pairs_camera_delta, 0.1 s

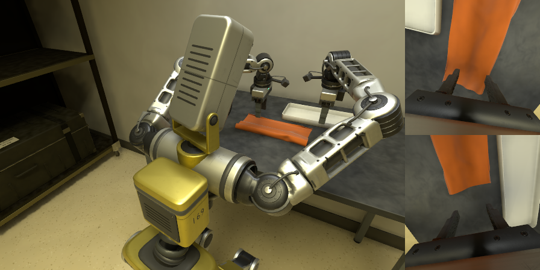R 452 -73 883, 10 78 62, 50 -58 65, 62. L 249 -104 1008, 10 78 61, -50 57 -65, 58. Base. Camera 554, -5 -84 -54

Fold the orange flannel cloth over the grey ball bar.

R: position x=+3 y=+2 z=-43 rotation rx=-5.5 ry=-1.5 rz=+2.8 | L: position x=+12 y=+17 z=-39 rotation rx=-4.9 ry=-1.3 rz=+2.5 | base forward=+0 left=+0 turn_left=+0.0
